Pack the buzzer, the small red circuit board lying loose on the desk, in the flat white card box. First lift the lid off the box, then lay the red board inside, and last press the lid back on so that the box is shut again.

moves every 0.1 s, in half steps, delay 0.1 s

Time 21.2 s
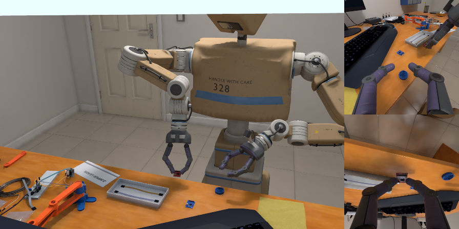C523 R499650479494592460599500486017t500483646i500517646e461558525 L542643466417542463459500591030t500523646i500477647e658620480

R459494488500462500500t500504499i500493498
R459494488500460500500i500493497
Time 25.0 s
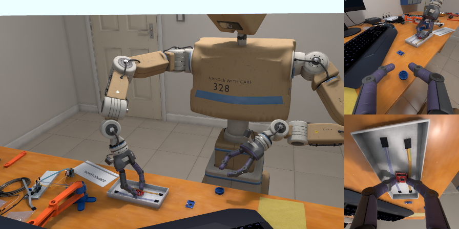C523 R464658466534592479553500585023t500479646i500519647e451568533 L542643466417542463459500591030t500523646i500477647e658620481

R497454505i500511500
R475464521
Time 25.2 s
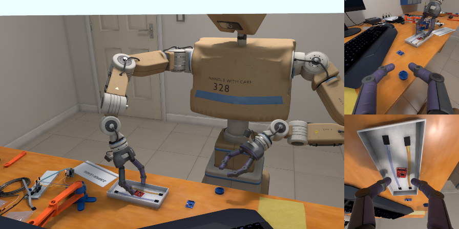C523 R464655466534592479553500585049t500466646i500532647e451566533 L542643466417542463459500591030t500523646i500477647e658620481

R449480543498502499500
R428488559498504499500
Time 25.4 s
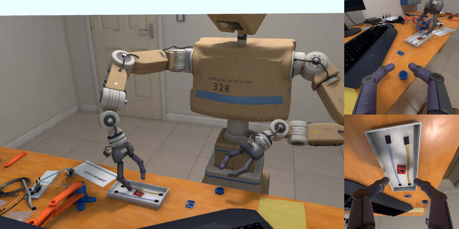C523 R463651467534592479553500585055t500463646i500535647e449563535 L542643466417542463459500591030t500523646i500477647e658620481

R416490567499506497500e463506551
R414494568499506497500e471514548
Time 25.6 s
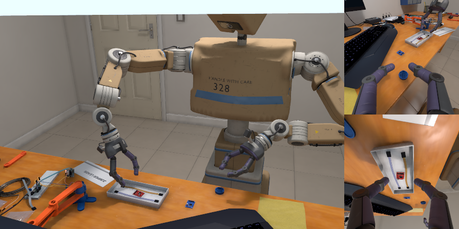C523 R454650474534591477554501584056t500463646i500536647e445562542 L542643466417542463459500591030t500523646i500477647e658620481

R415498569e477512540
R414500571500504500500e484518534 L502498501
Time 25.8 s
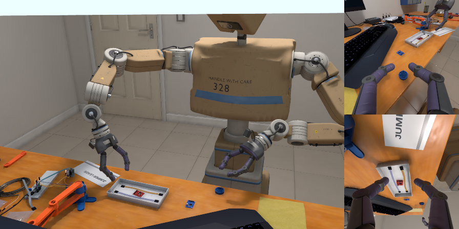C523 R445649481534591476556501583056t500463646i500536647e441564548 L542643467417542463459500591030t500523646i500477647e658620481

R418502568500506500500
R422504563501506498500
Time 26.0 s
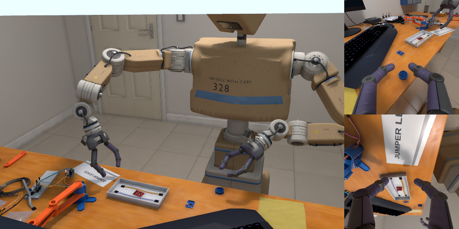C523 R435649488534591475557501582056t500463646i500536647e439565552 L542643466417542463459500591030t500523646i500477647e658620481

R430506556500504500500
R443508547500504500500
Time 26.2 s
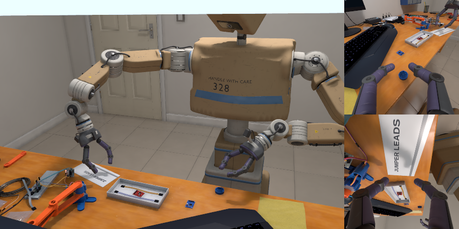C523 R429650493534590474559501581056t500463646i500536647e438566555 L542643466417542463459500591030t500523646i500477647e658619481

R459508536
R479504521
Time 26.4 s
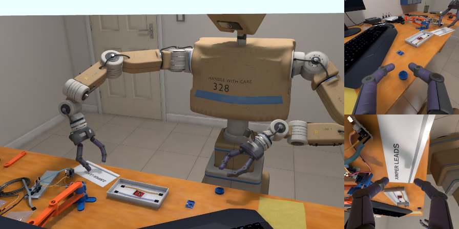C523 R420651500534590473560500580056t500463646i500536647e437568555 L542643466417542463459500591030t500523646i500477647e658619481

R494500508
hold
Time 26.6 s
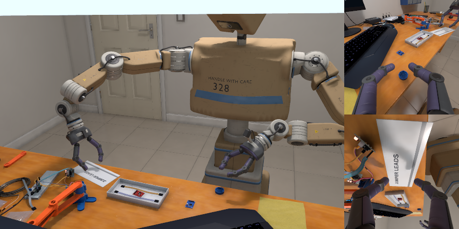C523 R417652502535590473561500580056t500463646i500536647e438569555 L542643466417542463459500591030t500523646i500477647e658619481

hold
hold
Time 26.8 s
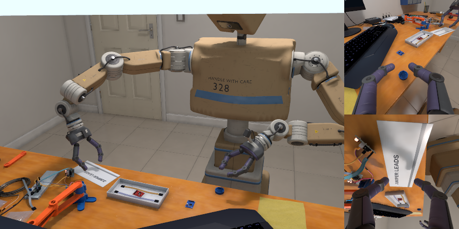C523 R417652502534590474560500580056t500463646i500536647e438569554 L542643466417542463459500591030t500523646i500477647e658619481

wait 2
R505496503
hold
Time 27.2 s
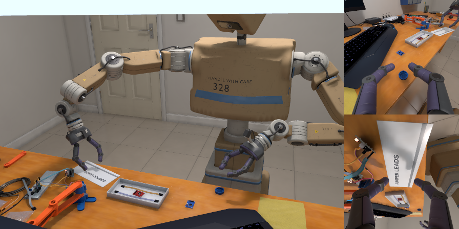C523 R416652502534590474561500580056t500463646i500536647e438569554 L542643466417542463459500591030t500523646i500477647e658619481

hold
hold
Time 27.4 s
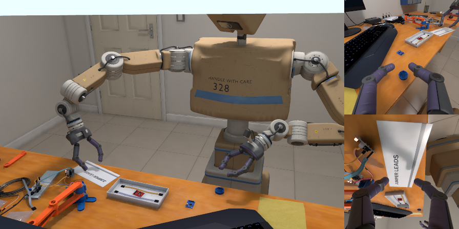C523 R417652502534590474561500580056t500463646i500536647e437569555 L542643466417542463459500591030t500523646i500477647e658619481

R504510500t500488500i500512500
R504524500
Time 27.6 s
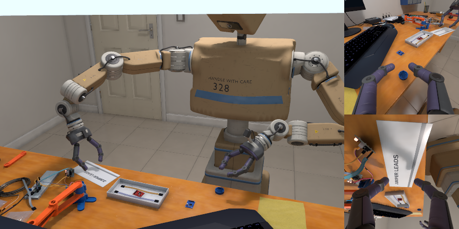C523 R417653502534590474561500580057t500463646i500536647e437569555 L542643466417542463459500591030t500523646i500477647e658619481

R504530502500502500500t500491500
R503528503
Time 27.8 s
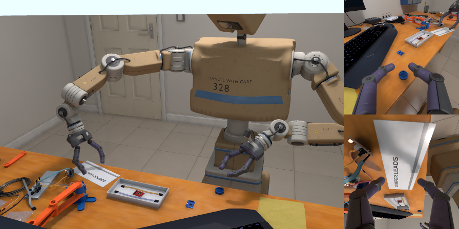C523 R417656502534590474561500580076t500453646i500546647e438571554 L542643466417542463459500591030t500523646i500477647e658619481

R503524503
R504518502
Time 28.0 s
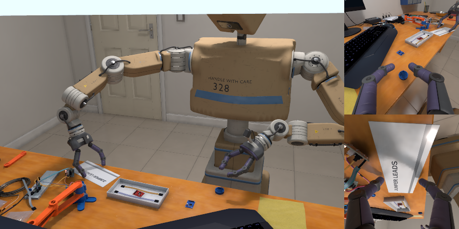C523 R417660502534590474561500579079t500452646i500548647e438573554 L542643466417542463459500591030t500523646i500477647e658619481

R504508502
hold
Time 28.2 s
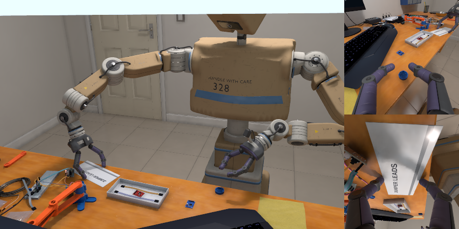C523 R417661502534590474561500579080t500452646i500548646e438574553 L542643466417542463459500591030t500523646i500477647e658619481

hold
R504502502t500506500i500494501
R504500502
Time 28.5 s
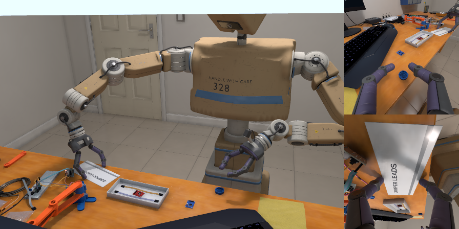C523 R417661502535590474561500579080t500451646i500548646e438575553 L542643466417542463459500591030t500523646i500477647e658619481

hold
hold
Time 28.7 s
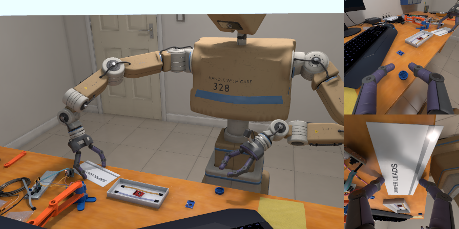C523 R417661502535590474561500579078t500453646i500547646e438574553 L542643466417542463459500591030t500523646i500477647e658620481

Rt500504500
Ri500495500
Rt500504500i500499500
Rt500505500
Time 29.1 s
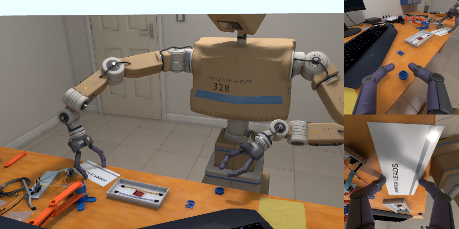C523 R417661502535590474561500579073t500457646i500547646e438574553 L542643466417542463459500591030t500523646i500477647e658619481

hold
R504500502t500505500
Rt500505500
Rt500505500i500499500
Rt500505500
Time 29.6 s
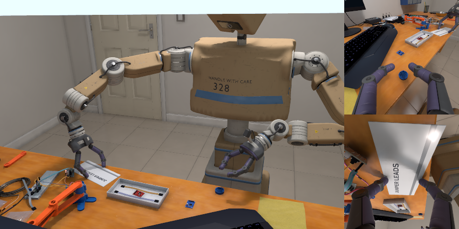C523 R417661502534590473561500579069t500462646i500547646e438574553 L542643466417542463459500591030t500523646i500477647e658619481

Rt500505500
Rt500501500
R505494504t500506499i500489500
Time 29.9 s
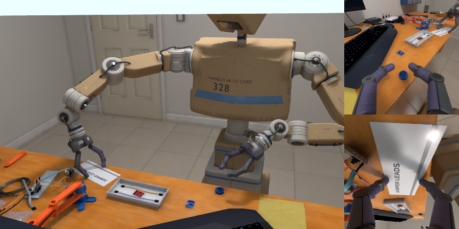C523 R417661502534590473561500579068t500463646i500548646e438574553 L542643466417542463459500591030t500523646i500477647e658619481

R505486504t500512498i500480499
R504474502t500516497i500475498
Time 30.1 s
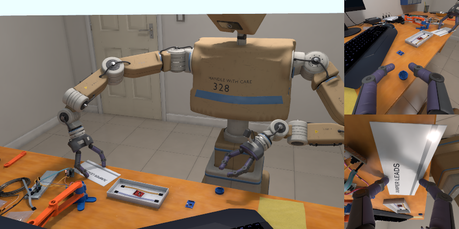C523 R417660502534590474561500579068t500463646i500548646e438574554 L542643466417542463459500591030t500523646i500477647e658620481

R504462502
R504456502
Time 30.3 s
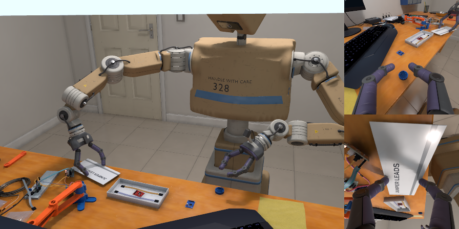C523 R417658502534590473561500579068t500463646i500547646e438573554 L542643466417542463459500591030t500523646i500477647e658620481

R504456502
R504470502
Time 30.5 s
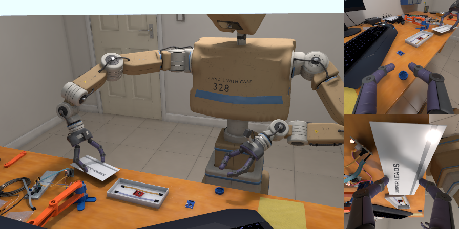C523 R417654502534590473561500579068t500463646i500547647e437570555 L542643466417542463459500591030t500523646i500477647e658619481

hold
hold
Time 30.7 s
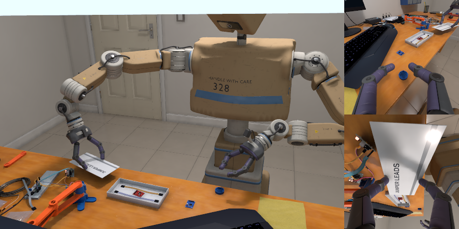C523 R417651502534590473561500579068t500463646i500547647e437568555 L542643466417542463459500591030t500523646i500477647e658619481

hold
R527496484500496500500
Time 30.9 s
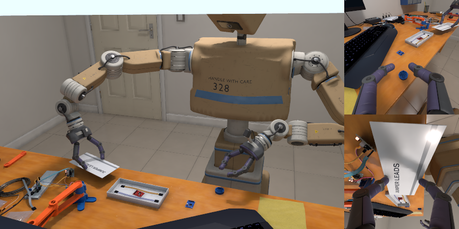C523 R417651502534590473561500579068t500463646i500547647e437568555 L542643466417542463459500591030t500523646i500477647e658619481

R549494465500492500500
R567494450500488500500
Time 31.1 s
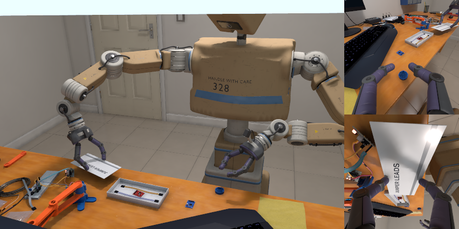C523 R420651500535590474560500580068t500463646i500547647e437568555 L542643467417542463459500591030t500523646i500477647e658619481

R578494441500488500500
R584496437499486502500
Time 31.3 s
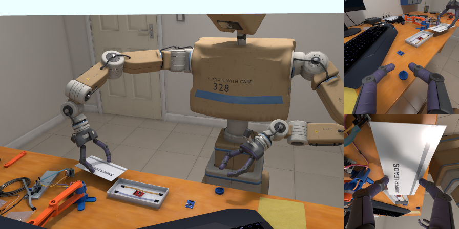C523 R427651494536590476556500583068t500463646i500547647e438567553 L542643466417542463459500591030t500523646i500477647e658619481

R584496437499486502500
R585496436498486499500
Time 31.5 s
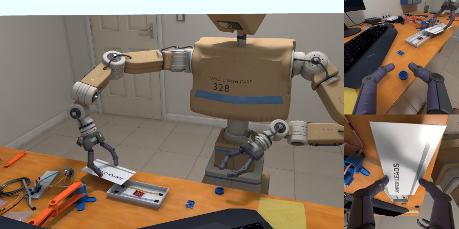C523 R436651487536590478552500586068t500463646i500547647e440567549 L542643466417542463459500591030t500523646i500477647e658619481

R582496437498488499500
R579498439500488500500
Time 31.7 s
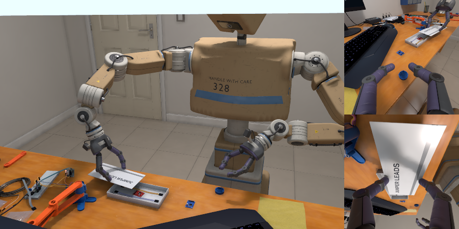C523 R444651480538590479547500588068t500463646i500547647e443567544 L542643466417542463459500591030t500523646i500477647e658620481

R574500444500488500500
R564502452500490500500
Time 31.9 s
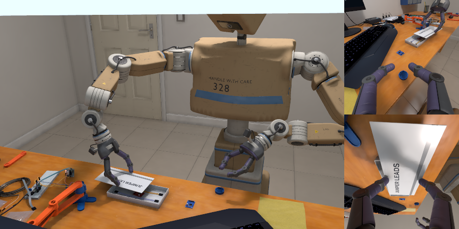C523 R453651473539590481543500590068t500463646i500547647e447568538 L542643466418542463459500591030t500523646i500477647e658620481

R553502461498492499500
R542506471498492499500
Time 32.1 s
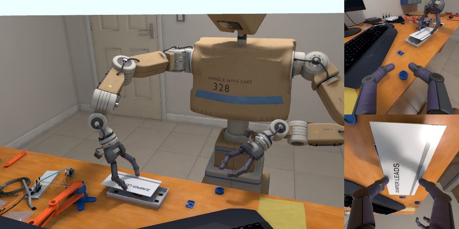C523 R459652468539590483540500592068t500463646i500547647e451568533 L542643466417542463459500591030t500523646i500477647e658620481

R529508480
R518506491499498502500
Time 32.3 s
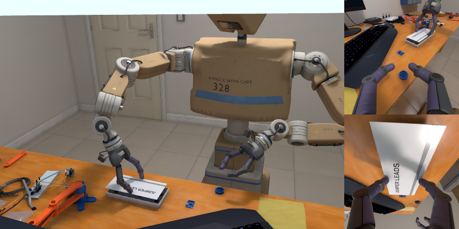C523 R462652466540590483538500592068t500463646i500547647e455569529 L542643466417542463459500591030t500523646i500477647e658620481

hold
hold
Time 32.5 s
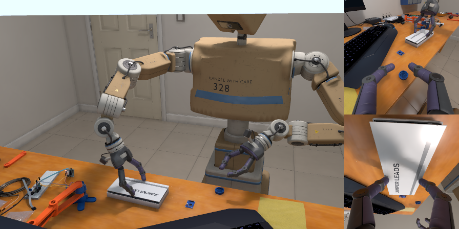C523 R464653464540590484537500593068t500463646i500547647e456570527 L542643466417542463459500591030t500523646i500477647e658620481

hold
hold
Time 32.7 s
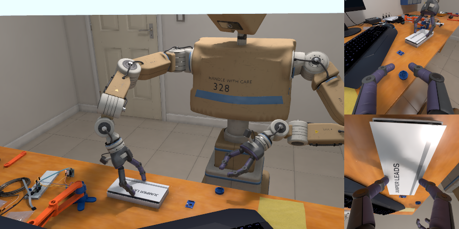C523 R464654464540590484537500593068t500463646i500547647e456570527 L542643466417542463459500591030t500523646i500477647e658620481

hold
R500496504
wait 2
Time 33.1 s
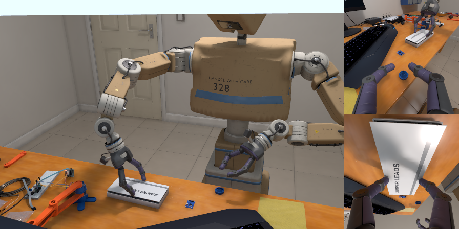C523 R464654464540590484537500593068t500463646i500547647e456570528 L542643466417542463459500591030t500523646i500477647e658620481

hold
R501502503
R501504503
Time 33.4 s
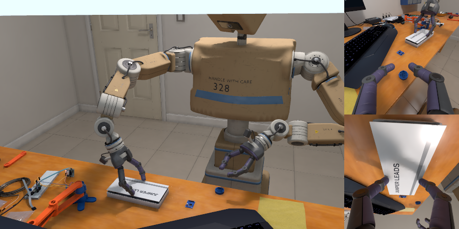C523 R464653464540590484537500593068t500463646i500547647e456570528 L542643466417542463459500591030t500523646i500477647e658620481

R501506503
R501506503
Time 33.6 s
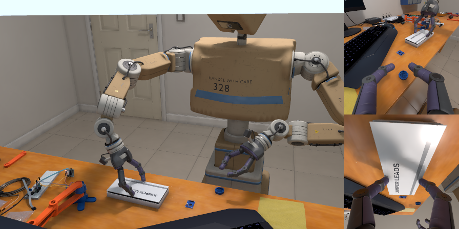C523 R463654464540590484537500593068t500463646i500547647e456571527 L542643466417542463459500591030t500523646i500477647e658620481

R503508503
R503508503
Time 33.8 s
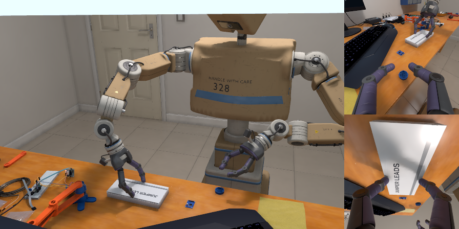C523 R463655464540590484537500593068t500463646i500547647e457571527 L542643466417542463459500591030t500523646i500477647e658620481

R503508503
hold
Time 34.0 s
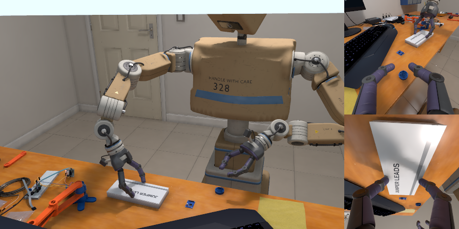C523 R463656464540590484537500593068t500463646i500547647e457572527 L542643466417542463459500591030t500523646i500477647e658620481

R503500503
R503492503
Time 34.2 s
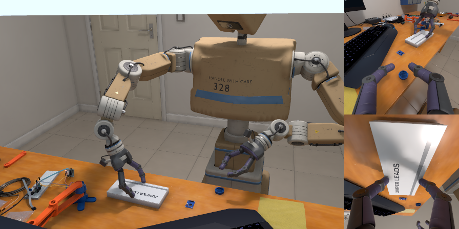C523 R463656464540590483537501593067t500463646i500547647e457572527 L542643466417542463459500591030t500523646i500477647e658620481

R503484503
R501476503
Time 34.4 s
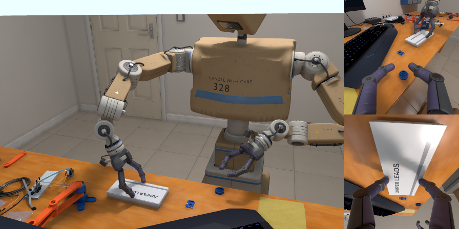C523 R463656465540590484537500593067t500463646i500547647e457572527 L542643466417542463459500591030t500523646i500477647e658620481

R501480503
hold
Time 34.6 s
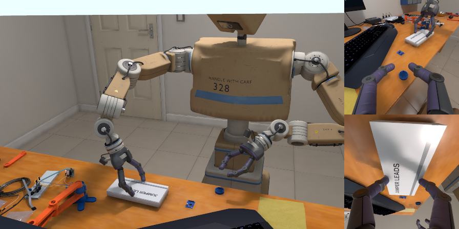C523 R463654464539590484537500593067t500463646i500547647e456570528 L542643466417542463459500591030t500523646i500477647e658620481

R503496503
hold
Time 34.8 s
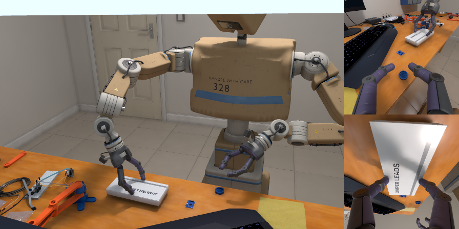C523 R463653464539590484537500593067t500463646i500547647e456570528 L542643466417542463459500591030t500523646i500477647e658620481

R503498503
R503504503t500513497i500479498
R505510504t500512498i500481499
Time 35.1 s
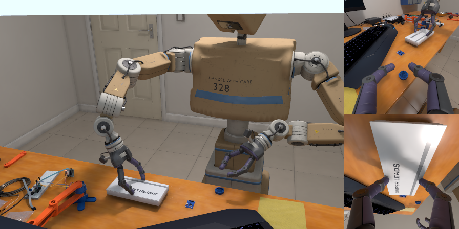C523 R463653464540590484537501593067t500463646i500547647e456570528 L542643466417542463459500591030t500523646i500477647e658620481

R505512504t500511498i500482499
R503508503t500510498i500483499
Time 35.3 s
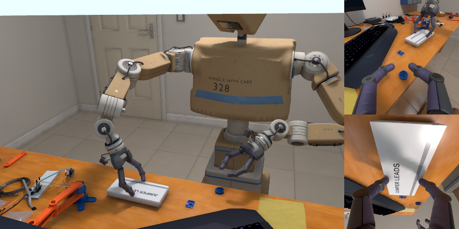C523 R464655465540590484537500593067t500463646i500547647e456571527 L542643466417542463459500591030t500523646i500477647e658620481

R501502503i500484499
Ri500485499
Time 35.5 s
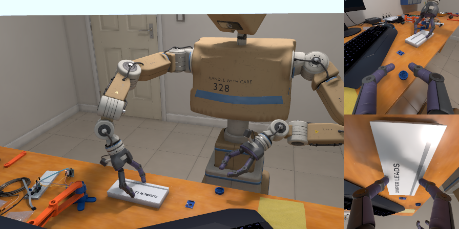C523 R464656465540590484537500593068t500463646i500547647e456572527 L542643466417542463459500591030t500523646i500477647e658620481

R503498503t500509498
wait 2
R501496503t500509499i500486499
R501494503t500502500i500492500
R501486503t500489501i500503501
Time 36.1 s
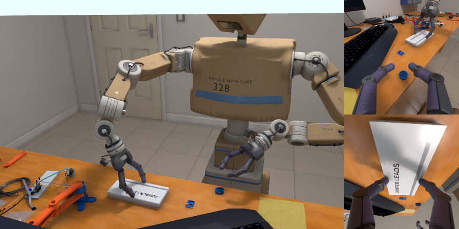C523 R464656465540590484537500593068t500463646i500547647e456572527 L542643466417542463459500591030t500523646i500477647e658620481

R503476503t500481500i500510500
R506460507t500480499i500513499
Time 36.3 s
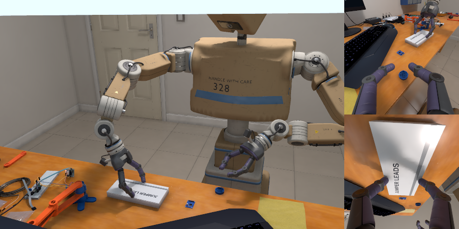C523 R463655465540590484537500593068t500461647i500546647e456571527 L542643466417542463459500591030t500523646i500477647e658620481

R507444514t500488499i500509499
R510430527
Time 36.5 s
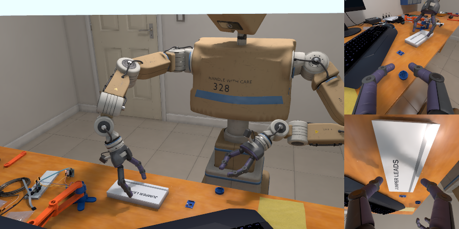C523 R464651465539590483538501593092t500446646i500554647e455569529 L542643466417542463459500591030t500523646i500477647e658620481

R514428537
R517436545
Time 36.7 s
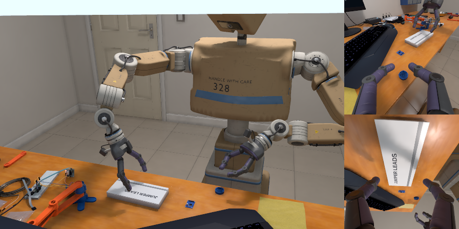C523 R464644467539590483538501593099t500442646i500558647e452564532 L542643466417542463459500591030t500523646i500477647e658620481

R519444549
R518456546
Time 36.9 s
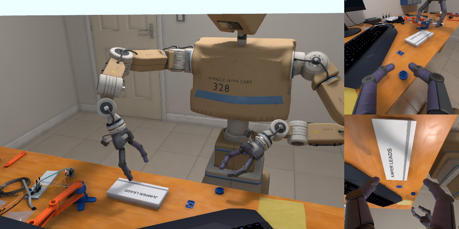C523 R466638471539590483538501593100t500441646i500558647e448560538 L542643466417542463459500591030t500523646i500477647e658620481

R515468540
R511480525
